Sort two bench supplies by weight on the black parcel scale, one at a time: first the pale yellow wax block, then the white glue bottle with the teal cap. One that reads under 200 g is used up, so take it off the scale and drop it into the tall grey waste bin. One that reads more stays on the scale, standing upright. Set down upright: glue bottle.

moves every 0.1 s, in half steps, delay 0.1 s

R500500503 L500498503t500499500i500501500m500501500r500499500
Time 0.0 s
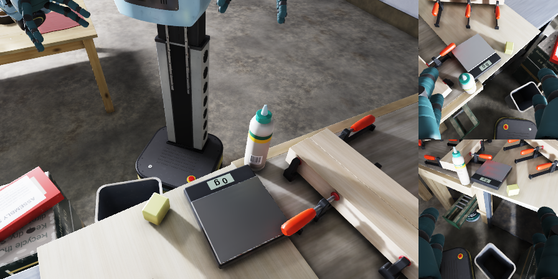C548 R413584413570556456444505418112t519434631i519566631m481566631r481434631e348606486 L524566404479572434403495525112t519566631i519434631m481434631r481566631e581570484

L494508494501502499500t500488500i500512500m500512500r500488500
L484520482506504497500
L473540462508508494500t500489500i500511500m500511500r500489500
L460558444513510493500t500489500i500511500m500511500r500489500
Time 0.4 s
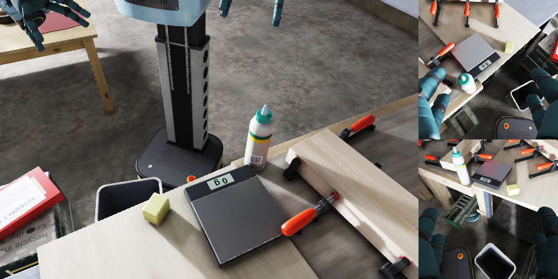C548 R413584413570556456444505418112t519434631i519566631m481566631r481434631e349606486 L522568402479574436404496527096t519555631i519444631m481444631r481556631e581569482

L451570433515512490500t500489500i500511500m500511500r500489500
R499498501 L445580427517514488500t500489500i500511500m500511500r500489500
L441584426517516488500t500497500i500505500m500505500r500495500
L440586427518516490500t500487499i500520499m500520499r500480499
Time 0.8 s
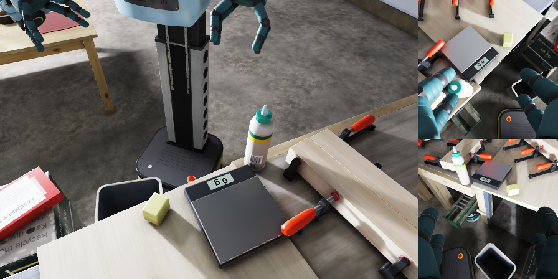C548 R412584413570556456444505418112t519434631i519566631m481566631r481434631e348606486 L513582389479582446406499535071t519543631i519456631m481456631r481544631e581564462

L440588430515514490500t500496500i500506500m500506500r500494500
L440592433514512491500t500485498i500521497m500521497r500479497
L440594436508508494500t500505500i500494500m500494500r500506500
L438594437
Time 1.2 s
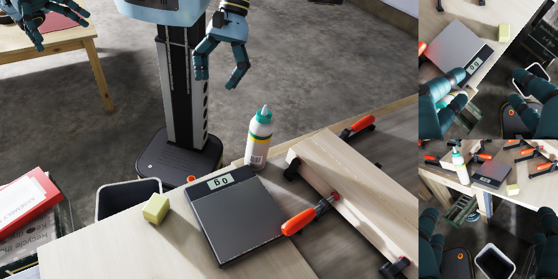C548 R412584413570556456444505418112t519434631i519566631m481566631r481434631e348606486 L504596378479587455409500541048t519533631i519469631m481469631r481531631e577567447

L438594440
L438594440
L438594440
L438596440e448544441
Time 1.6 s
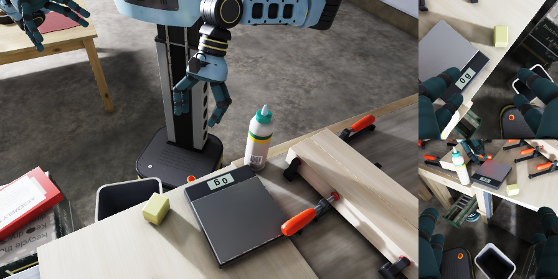C548 R412584413570556456444505418112t519434631i519566631m481566631r481434631e348606486 L494612367480588457409500542066t519541631i519459631m481459631r481541631e570576433

L438596440e443546444
L438594440
L440594441
L440592441
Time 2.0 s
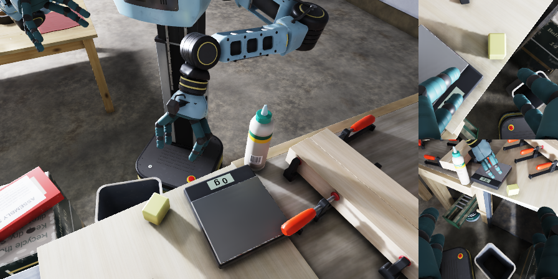C548 R412584413570556456444505418112t519434631i519566631m481566631r481434631e348606486 L484629356480588457409500542067t519542631i519459631m481459631r481541631e561584423

L447582448
L454570458
L469548472
hold
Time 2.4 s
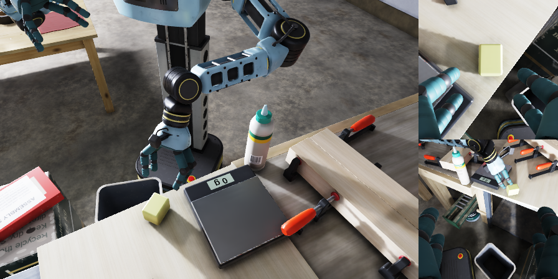C548 R412584413570556456444505418112t519434631i519566631m481566631r481434631e348606486 L475643347480588457409500542067t519542631i519459631m481459631r481541631e550591416

hold
L500500500
hold
hold
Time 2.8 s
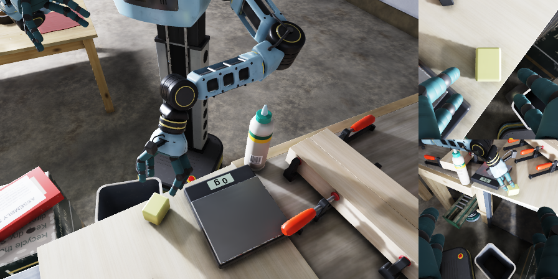C548 R412584413570556456444505418112t519434631i519566631m481566631r481434631e348606486 L474645346480588456409500542067t519542631i519459631m481459631r481541631e547593415

hold
hold
hold
L501496504
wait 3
L496518493
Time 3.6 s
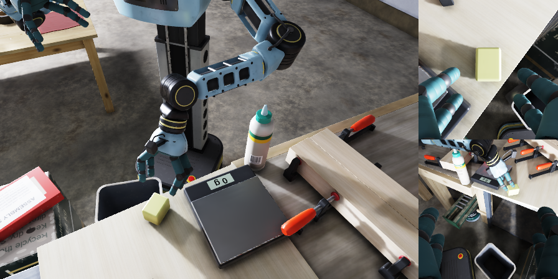C548 R412584413570556456444505418112t519434631i519566631m481566631r481434631e348606486 L474644346480587456409500542067t519542631i519459631m481459631r481541631e547593415

L490538482
L484562471
L483574463
L483572466
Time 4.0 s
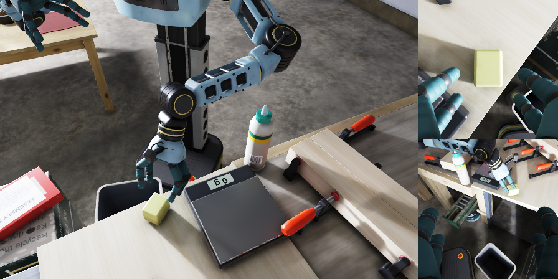C548 R412584413570556456444505418112t519434631i519566631m481566631r481434631e348606486 L472652343480588456409500542067t519542631i519459631m481459631r481541631e542596414

L487558473
L491536486
L497516494
hold
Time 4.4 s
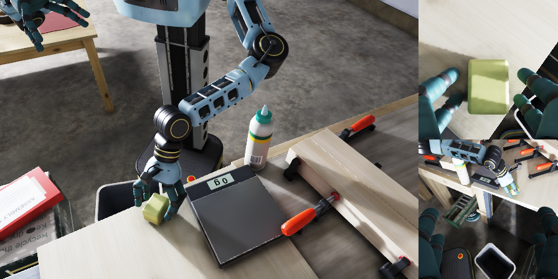C548 R412584413570556456444505418112t519434631i519566631m481566631r481434631e348606486 L470661338480588456409500542067t519542631i519459631m481459631r481541631e538599413

hold
hold
Lt500495500i500504500m500504500r500496500
L500498503
Lt500495500i500504500m500504500r500496500
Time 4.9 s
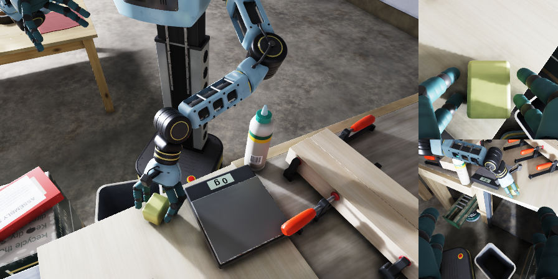C548 R412584413570556456444505418112t519434631i519566631m481566631r481434631e348606486 L470661338480588456409500542064t519540631i519460631m481460631r481540631e537599413

Lt500495500i500505500m500505500r500495500
Lt500495500i500505500m500505500r500495500
Lt500495500i500505500m500505500r500495500
Lt500495500i500505500m500505500r500495500
Lt500495500i500505500m500505500r500495500
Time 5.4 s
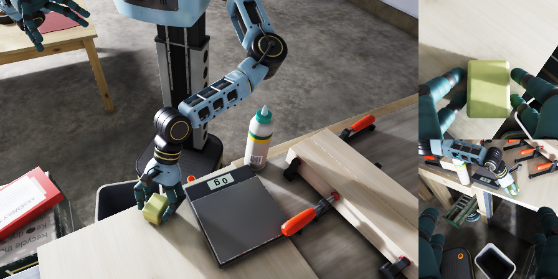C548 R412584413570556456444505418112t519434631i519566631m481566631r481434631e348606486 L470661338480588456409500542051t519533631i519466631m481466631r481534631e537599413

Lt500495500i500505500m500505500r500495500
Lt500495500i500506500m500506500r500494500
Lt500499500i500501500m500506500r500494500
Lt500498499i500504499m500504499r500496499
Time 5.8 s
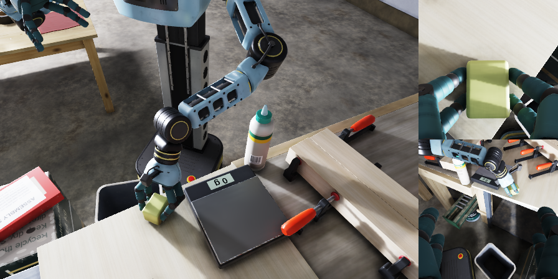C548 R412584413570556456444505418112t519434631i519566631m481566631r481434631e348606486 L470661338480587456409500542043t519529631i519470632m481471632r481529632e537599413

Lt500493498i500511497m500510497r500490497
Lt500488497i500518495m500517495r500483495
L500486503t500487496i500520494m500520494r500481494
L500466503t500488497i500519495
L501440501500496500500
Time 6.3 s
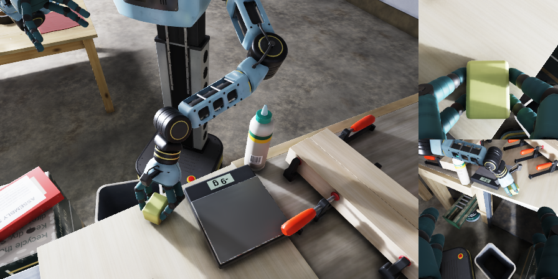C548 R412584413570556456444505418112t519434631i519566631m481566631r481434631e348606486 L470660338480587456409500542040t519527630i519471631m481472631r481528631e537599413

L503418503500492500500r500482495
L509412503500482500500
L518420504500472500500
L535442504500462500500
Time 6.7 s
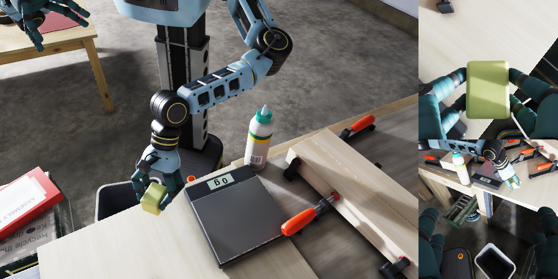C548 R412584413570556456444505418112t519434631i519566631m481566631r481434631e348606486 L471648338483587455407500536040t519527630i519471631m481472631r481528631e539595412

L554462505500458500500
L569478506500456500500
L579490507500456500500
L585498507500456500500
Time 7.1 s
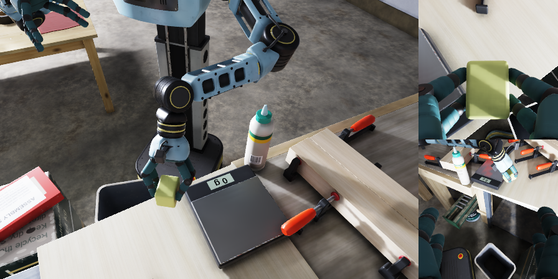C548 R412584413570556456444505418112t519434631i519566631m481566631r481434631e348606486 L482641339495587452400500509040t519527630i519471631m481472631r481528631e545592413

L588500507500456500500
L588500507500456500500
L588498507501456499500
L586498509501456499500
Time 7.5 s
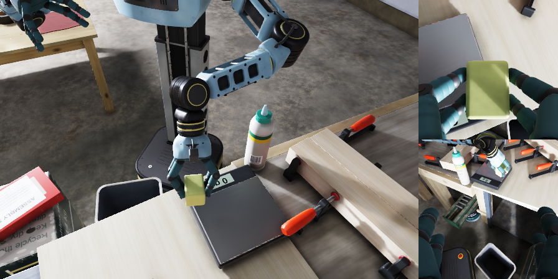C548 R412584413570556456444505418112t519434631i519566631m481566631r481434631e348606486 L495641339506587452401499486040t519527630i519471631m481472631r481528631e549592416

L586500509501456499500
L585502507499456499500
L578506506499456499500
L562516505499464499500
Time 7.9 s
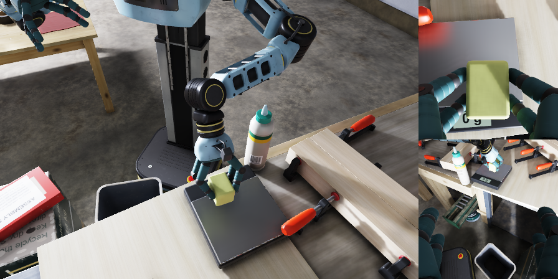C548 R412584413570556456444505418112t519434631i519566631m481566631r481434631e348606486 L510642340519588455408500461040t519527630i519471631m481472631r481528631e554590419

L545532505500478500500
L526534505500490500500
hold
L504510504
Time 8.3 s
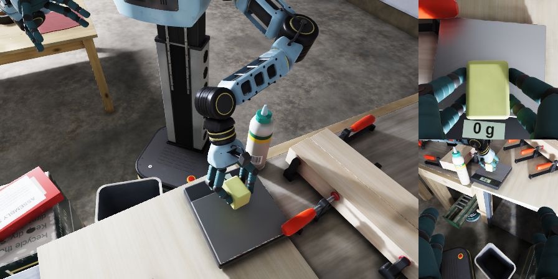C548 R413584413570556456444505418112t519434631i519566631m481566631r481434631e348606486 L518647341524588458414500449040t519527630i519471631m481472631r481528631e556591421

hold
hold
hold
L499508501
L499520501
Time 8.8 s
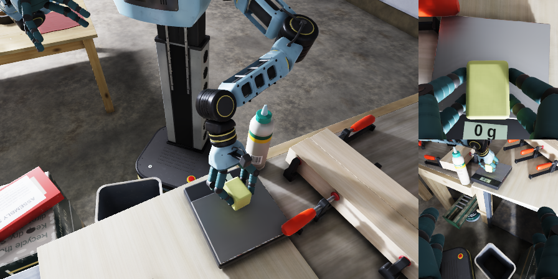C548 R412584413570556456444505418112t519434631i519566631m481566631r481434631e348606486 L518648341525587458414500449040t519527630i519471631m481472631r481528631e556591421

L499526501
L499522504
L500514503
hold
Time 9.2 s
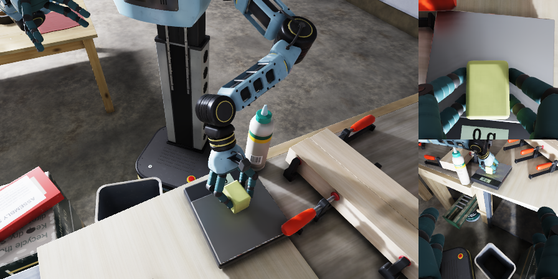C548 R412584413570556456444505418112t519434631i519566631m481566631r481434631e348606486 L518652341524588458414500449040t519527630i519471631m481472631r481528631e555593421

L500500503
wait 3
Lt500491498i500515496m500515496r500486496
Lt500497499i500505499m500505499r500495499
Lt500501500i500499500m500499500r500501500
Lt500503500i500497500m500497500r500503500
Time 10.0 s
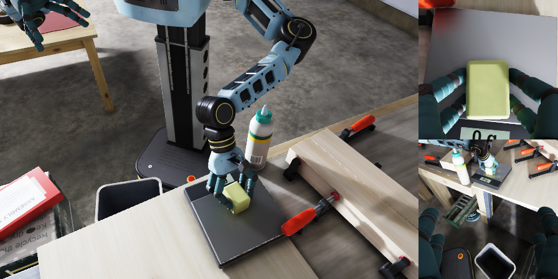C548 R412584413570556456444505418112t519434631i519566631m481566631r481434631e348606486 L518653341524587458414500449041t519528630i519471631m481471631r481528631e555593421

Lt500505500i500495500m500495500r500505500
Lt500512500i500488500m500488500r500512500
Li500491500m500490500
Lm500493500r500507500
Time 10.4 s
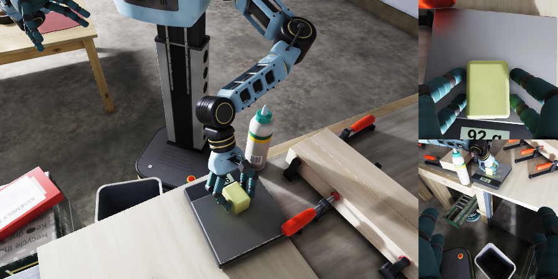C548 R412584413570556456444505418112t519434631i519566631m481566631r481434631e348606486 L518653341524587458414500449060t519538631i519462631m481462631r481537631e555593421

Lt500502501i500498500
hold
hold
hold
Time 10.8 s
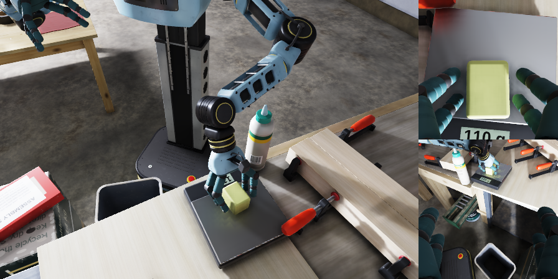C548 R412584413570556456444505418112t519434631i519566631m481566631r481434631e348606486 L518653341524587458414500449064t519540631i519460631m481460631r481540631e555593421

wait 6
Lt500496500i500505500m500505500r500495500
hold
Lt500496500i500505500r500495500
Lt500495500i500505500m500505500r500495500
Lt500495500i500505500m500505500r500495500
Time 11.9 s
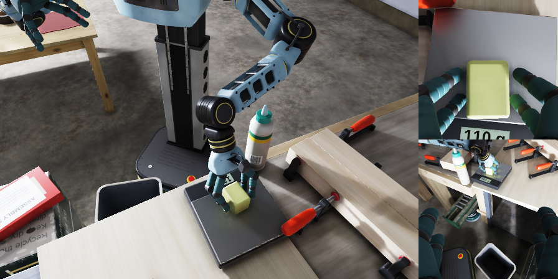C548 R412584413570556456444505418112t519434631i519566631m481566631r481434631e348606486 L518653341524587458414500449056t519536632i519464631m481464631r481535631e555593421

Lt500495500i500505500m500505500r500495500
Lt500495500i500505500m500505500r500495500
Lt500494500i500505500m500505500r500495500
Lt500494500i500505500m500505500r500495500
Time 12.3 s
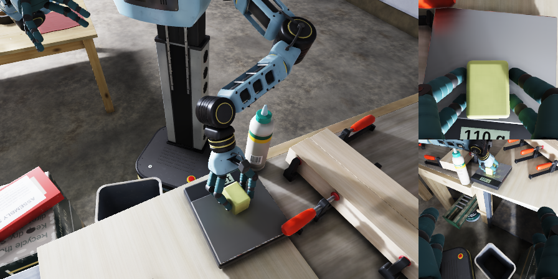C548 R412584413570556456444505418112t519434631i519566631m481566631r481434631e348606486 L518653341524587458414500449043t519529632i519470631m481470631r481530631e555593421

Lt500499500i500501500m500502500r500499500
Lt500495498i500508498m500508498r500493498
Lt500491497i500515496m500515496r500486496
L500496503t500487496i500521494m500520494r500480494
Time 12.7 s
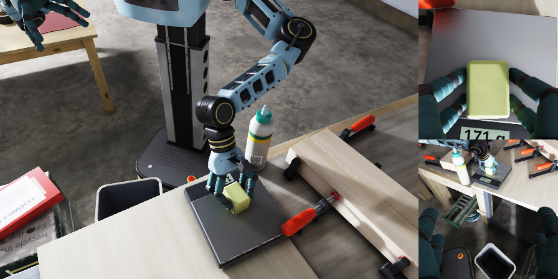C548 R412584413570556456444505418112t519434631i519566631m481566631r481434631e348606486 L518653341524587458414500449041t519528631i519471631m481471631r481528631e555593421

L500476503
L496450504i500519495m500519495r500482495
L480424517500504500500
L458414534503508500500
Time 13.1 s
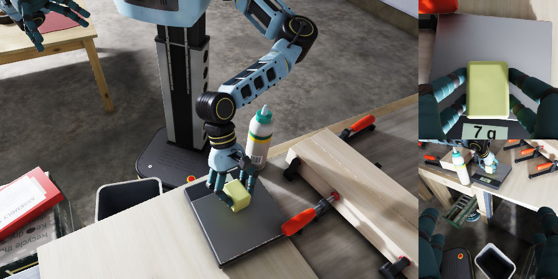C548 R413584413570556456444505418112t519434631i519566631m481566631r481434631e348606486 L518648341524587458414500449040t519527631i519471631m481472631r481528631e556592421

L431432556504510501500
L412462573504510501500
L398492582504512501500
L392512585506512500500
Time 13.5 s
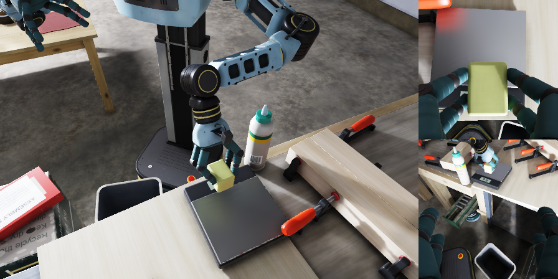C548 R412584413570556456444505418112t519434631i519566631m481566631r481434631e348606486 L504638352521588458411500455040t519527631i519471631m481472631r481528631e555590420

L392530585506512500500
L395544582504512501500
L399556578504512501500
L403568573504512501500e445538485
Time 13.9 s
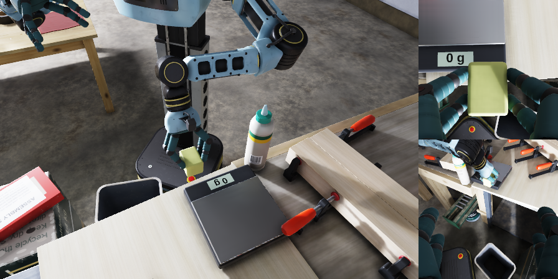C548 R412584413570556456444505418112t519434631i519566631m481566631r481434631e348606486 L488644364518589459408501461040t519527631i519471631m481472631r481528631e549594417

L410580566504512501500
L415586562506512503500
L419594560506512503500
L422596560504512504500
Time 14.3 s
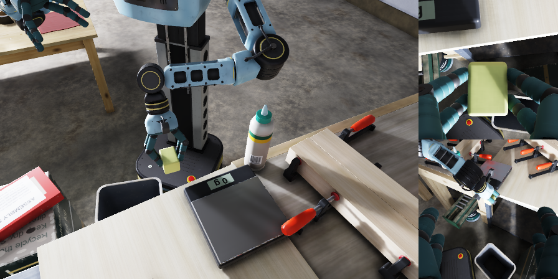C548 R412584413570556456444505418112t519434631i519566631m481566631r481434631e348606486 L472657375515590460406502467040t519527631i519471631m481472631r481528631e540601415

L426598559503512503500
L429600559503512503500
L429602559504512501500
L431602559503512503500
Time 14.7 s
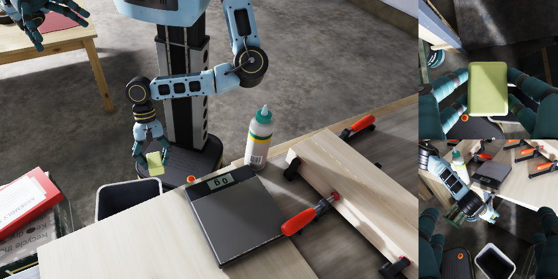C548 R412584413570556456444505418112t519434631i519566631m481566631r481434631e348606486 L458677386512592462403502474040t519527631i519471631m481472631r481528631e526612417

L433602560503512503500e429534515
L436604560503512503500e425522511
L436604557503512503500e418516512
L439606557504512501500e411514517
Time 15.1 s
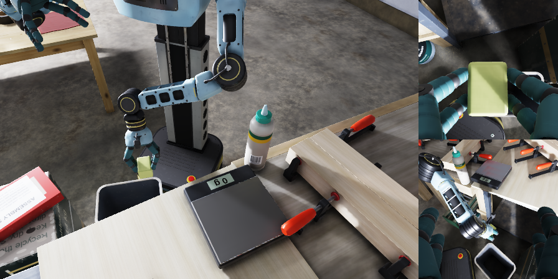C548 R412584413570556456444505418112t519434631i519566631m481566631r481434631e348606486 L447693394509592462402501480040t519527631i519471631m481472631r481528631e517617419

L437606559506512503500e406514525
L439604557506512503500e401518538
L440602556504510504500e397518554
L441598555503510503500e398520571
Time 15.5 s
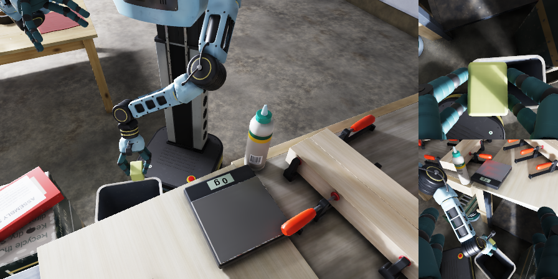C548 R412584413570556456444505418112t519434631i519566631m481566631r481434631e348606486 L436712404506593465401502487040t519527631i519471631m481472631r481528631e500619423

L450582546503510503500
L459564536
L478538523
hold
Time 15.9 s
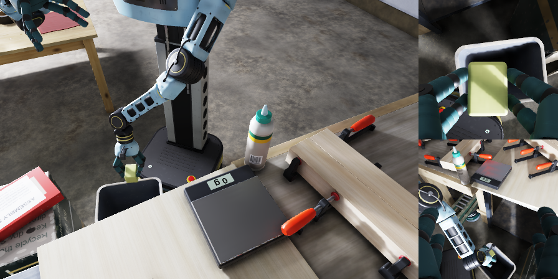C548 R412584413570556456444505418112t519434631i519566631m481566631r481434631e348606486 L428726411504594466400501492040t519527631i519471631m481472631r481528631e484623436

L499504504
hold
hold
hold
Lt500494499i500510498m500510498r500491498
